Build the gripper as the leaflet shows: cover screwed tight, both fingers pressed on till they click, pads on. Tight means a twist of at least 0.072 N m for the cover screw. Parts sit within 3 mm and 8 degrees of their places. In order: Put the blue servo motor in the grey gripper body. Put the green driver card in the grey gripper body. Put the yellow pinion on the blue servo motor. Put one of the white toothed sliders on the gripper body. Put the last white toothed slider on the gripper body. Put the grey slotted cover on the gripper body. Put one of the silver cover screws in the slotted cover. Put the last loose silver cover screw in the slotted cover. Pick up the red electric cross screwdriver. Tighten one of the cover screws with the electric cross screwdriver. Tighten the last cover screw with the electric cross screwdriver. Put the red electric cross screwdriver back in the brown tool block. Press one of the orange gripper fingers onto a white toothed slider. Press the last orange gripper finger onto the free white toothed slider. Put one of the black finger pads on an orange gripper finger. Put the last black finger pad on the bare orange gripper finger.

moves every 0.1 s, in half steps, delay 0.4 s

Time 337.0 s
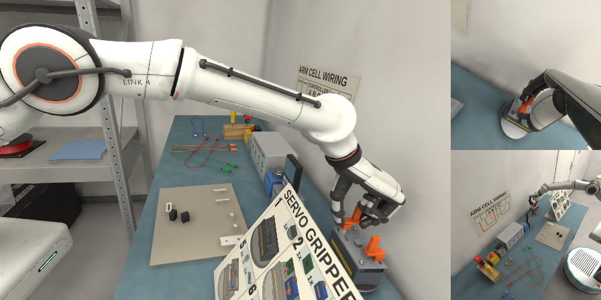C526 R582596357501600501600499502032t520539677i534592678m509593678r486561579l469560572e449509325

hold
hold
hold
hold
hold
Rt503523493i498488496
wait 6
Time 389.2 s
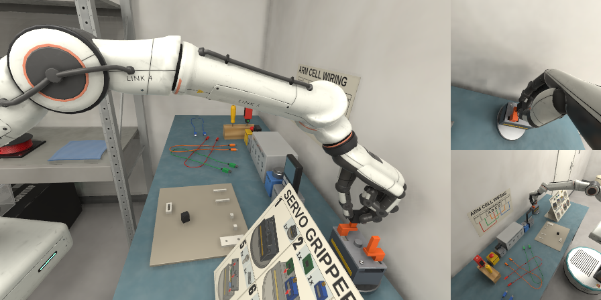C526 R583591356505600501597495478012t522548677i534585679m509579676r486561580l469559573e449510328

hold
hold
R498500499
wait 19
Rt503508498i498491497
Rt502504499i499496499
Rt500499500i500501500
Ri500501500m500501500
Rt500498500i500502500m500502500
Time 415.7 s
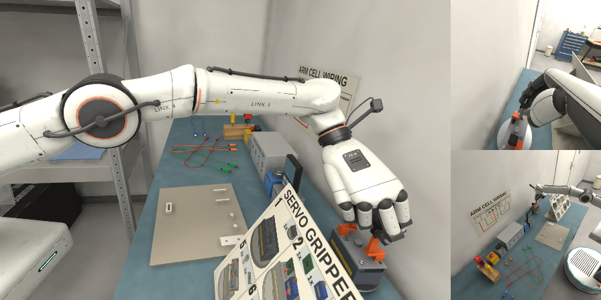C526 R584584338542591500504498400011t521550676i533582678m509582677r486561580l469559572e454525336

R494498498
hold
R496496499
hold
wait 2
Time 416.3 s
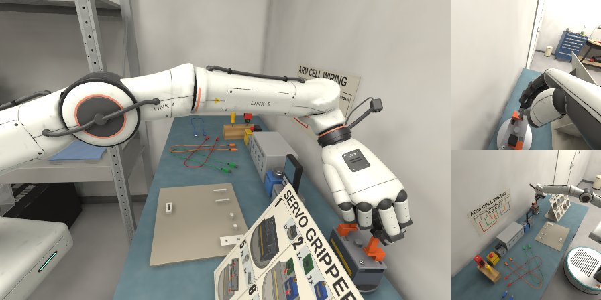C526 R584583338542591500504498400011t521550676i533582678m509582677r486561580l469559572e454525335

hold
hold
Rt502512496
hold
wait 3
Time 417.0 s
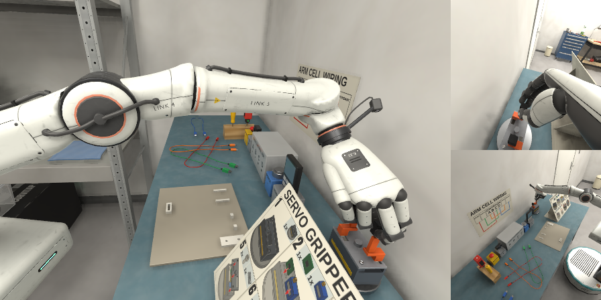C526 R584583338542591500504498400011t521550676i533582678m509582677r486561580l469559572e454524336

hold
hold
hold
hold
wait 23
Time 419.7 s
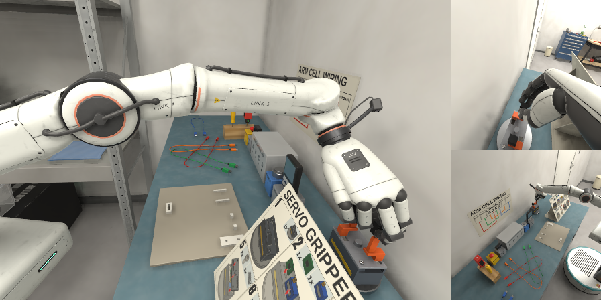C526 R584583338542591500504498400011t521550676i533582678m509582677r486561580l469559572e454524336

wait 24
R497500497
R497502497502500501500
R499502497
R499500497502502501500
R499502497
R497502497
R497504497
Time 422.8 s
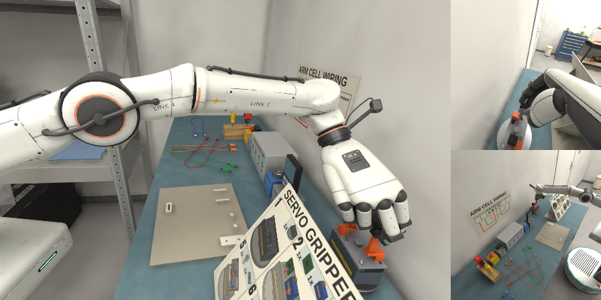C526 R584584338542591500504499400011t521550676i533582678m509582677r486561580l469559572e454525335

R497504497
R496510499
R496514499
R498518499
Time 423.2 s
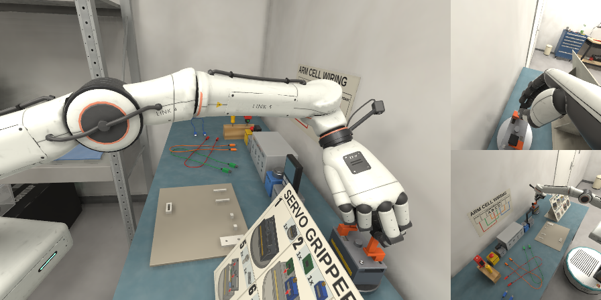C526 R584585338541591501503499400011t521550676i533582678m509582677r486561580l469559572e455527335

R498520499
R496518499
R496514499t501511497i500495498
R497506497
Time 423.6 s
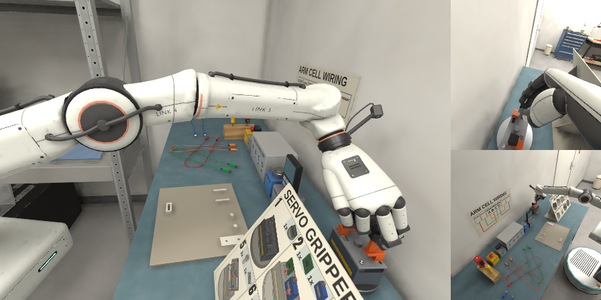C526 R584587338541591501503499400011t522550676i533582678m509582677r486561580l469559572e455527335

hold
hold
hold
hold
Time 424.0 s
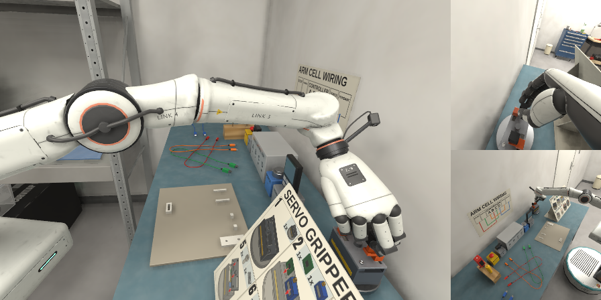C526 R584592338541591501503499400011t522550676i533583678m509582677r486561580l469559572e455527336

R498500499
hold
hold
hold
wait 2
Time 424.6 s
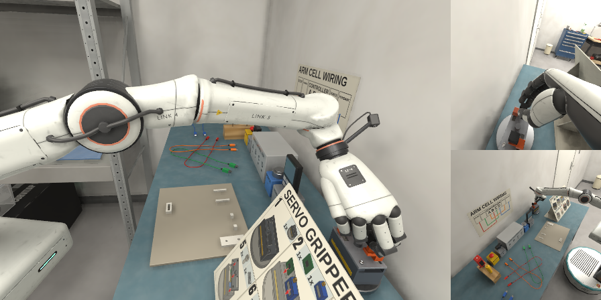C526 R584592338541591501503499400011t522550676i534582677m509582677r486561580l469559572e455528336

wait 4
Rm499496499
Rt500505498i500498499m500498499
Rt500499500i500501500m501500500
Rm500501500
Rt500498500i500502500m500502500
Rt500498500i500502500m500502500
Rt500497500i500503500m500503500
Rt500492500i500508500m500509500r500500504l500499502
R497496497r500499506l501497508
Ri500506500r500498506l500498505
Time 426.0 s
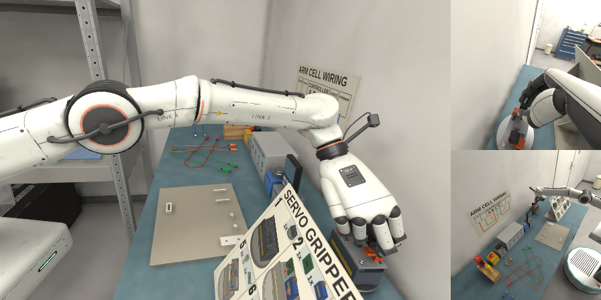C526 R584592338541591501503499400015t522548676i534584677m509584678r486561580l469559572e455528336

Rt500498501i500503501r500497509l501497505
Rl501498504
Rr500498505
Rr500500503
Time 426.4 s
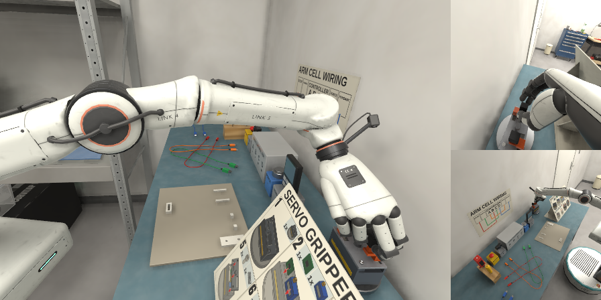C526 R584592338541591501503499400029t521541676i534591677m509592677r486561583l469558575e455528336

Rr500499502l500501502
R496486499
R496468499l500501502
R491450505
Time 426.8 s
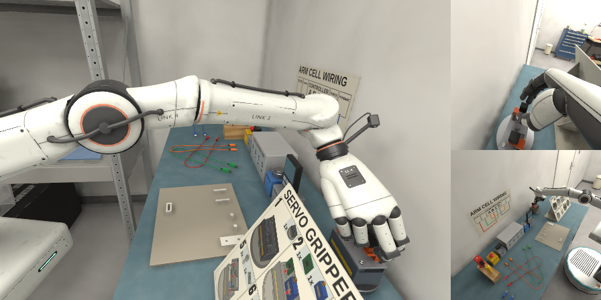C526 R584592338541591501503499400033t521539677i534594678m509594677r486557592l470554582e455528336

R484444519
R472452545
R458470569
R447488580
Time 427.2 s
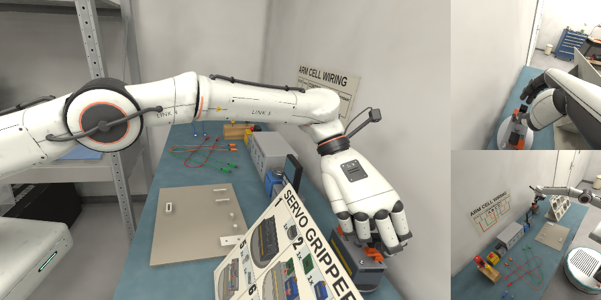C526 R584588338541591501503499400033t521539677i534594678m509594677r486557594l470555584e455527336

R442496582500500500500
R436500576
R427500570
R419500558
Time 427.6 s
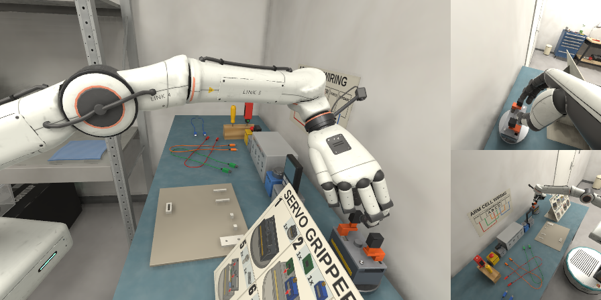C526 R578579351542591501503499400033t521539677i534594678m509594677r486557594l470556584e451522339

R412500549
R409500541
R404502536
R402504530
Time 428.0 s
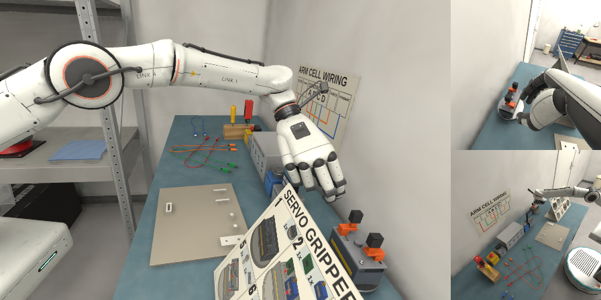C526 R563580367542591501503499400033t521539677i534594678m509594677r486557594l470556584e444513346

R404502527
R404502525
R404502527
R411502525
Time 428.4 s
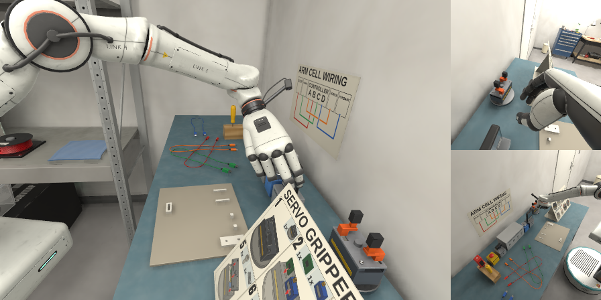C526 R543580377543591501504499400033t521539677i534594678m509594677r486557594l470556584e432500348

R425502520
R440502515
R453502511
R472500506
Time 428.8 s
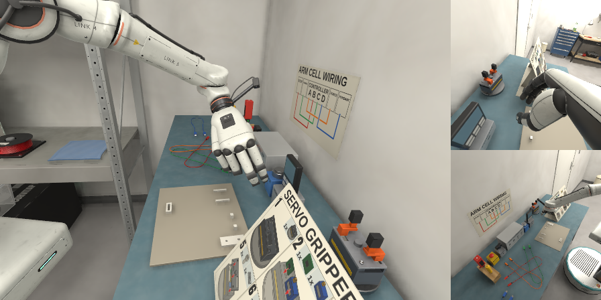C526 R522581383542591501504500400033t521539677i534594678m509594677r486557594l470556584e420490349

R488500502
hold
hold
hold
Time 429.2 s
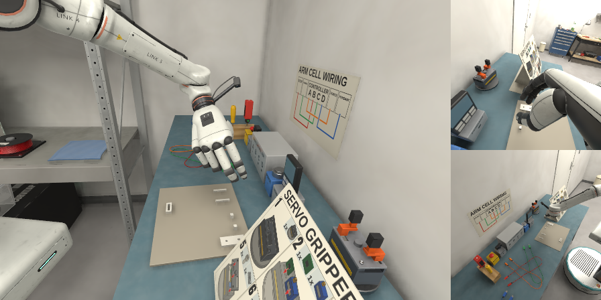C526 R510582387542591501503499400033t521539677i534594678m509594677r486557594l470556584e414486349

hold
hold
R499498497
hold
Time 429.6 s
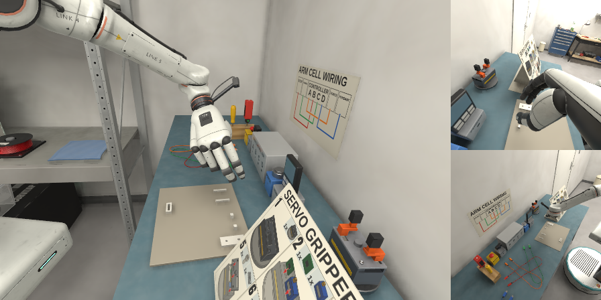C526 R510582387541591501503499400033t521539677i534594678m509594677r486557594l470556584e413486349

R499498497
hold
hold
hold
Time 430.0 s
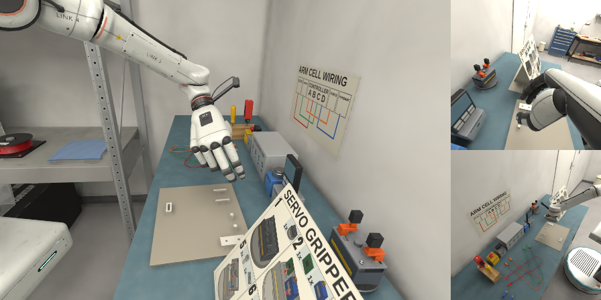C526 R510582387541591501503499400033t521539677i534594678m509594677r486557594l470556584e413486349

hold
hold
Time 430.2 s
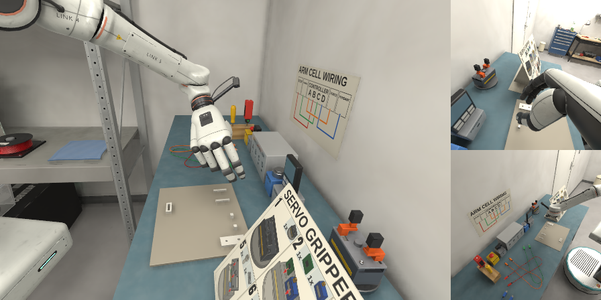C526 R510582387541591501503499400033t521539677i534594678m509594677r486557594l470556584e413486349

hold
hold
hold
hold
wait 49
done
